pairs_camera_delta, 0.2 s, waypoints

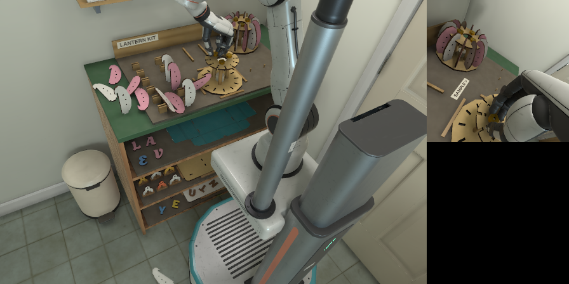R 8 -381 1244, -8 64 76, 91 -27 32, 14, tips 21 49 177, 34 84 178, 9 83 178, -14 57 86, -30 57 77. Base. Camera 1699, 7 -65 -75

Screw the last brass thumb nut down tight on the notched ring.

position x=+0 y=-1 z=+1 rotation rx=-2.8 ry=+18.2 rz=+20.5 grip=-14 thumb thumb_x=+1 thumb_y=+11 thumb_z=-3 index index_x=-1 index_y=-5 index_z=-2 middle middle_x=+0 middle_y=-5 middle_z=-2 ring ring_x=+0 ring_y=+1 ring_z=-3 little little_x=+0 little_y=+1 little_z=-2 | base forward=+0 left=+0 turn_left=+0.0
